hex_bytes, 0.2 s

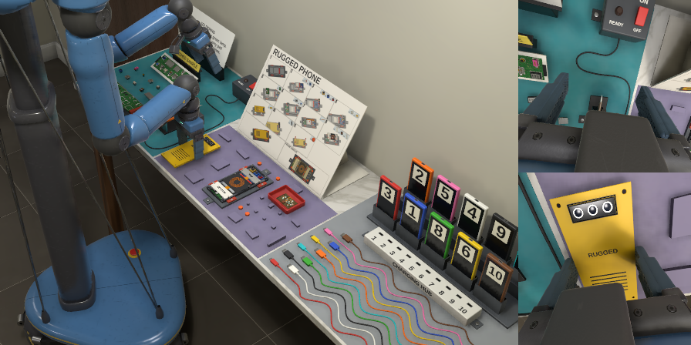R -212 1413 1791, 0 100 0, 60 0 -80, 79. L -167 1268 2048, 32 94 12, 60 -11 -79, 94. Base. Camera 2235, 0 65 76, 100 0 0

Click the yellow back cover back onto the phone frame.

80483E76C80080080042B800800800800800800000800800800
